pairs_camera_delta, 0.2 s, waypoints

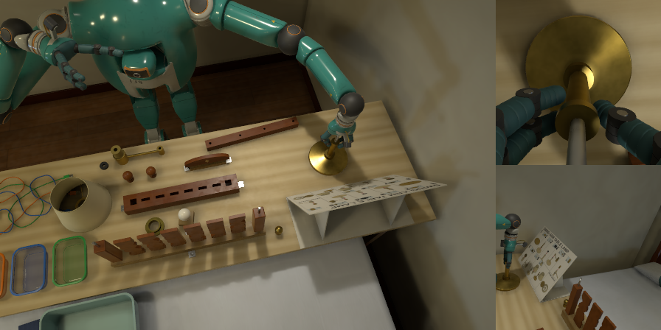R -362 -242 858, 92 38 -10, -34 66 -67, 126, tips 0 -75 146, 12 74 147, -12 74 147. L 308 -78 1249, 1 43 90, -100 7 -2, 20, tips 0 19 146, 12 -18 147, -12 -18 146. Base. Camera 1217, 0 -43 -90

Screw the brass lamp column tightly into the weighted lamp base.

R: position x=+0 y=+0 z=+0 | L: position x=+0 y=+1 z=+0 rotation rx=-0.4 ry=-13.1 rz=-27.0 grip=+1 thumb thumb_x=+0 thumb_y=+0 thumb_z=+0 index index_x=+0 index_y=+0 index_z=+0 middle middle_x=+0 middle_y=+0 middle_z=+0 | base forward=+0 left=+0 turn_left=+0.0
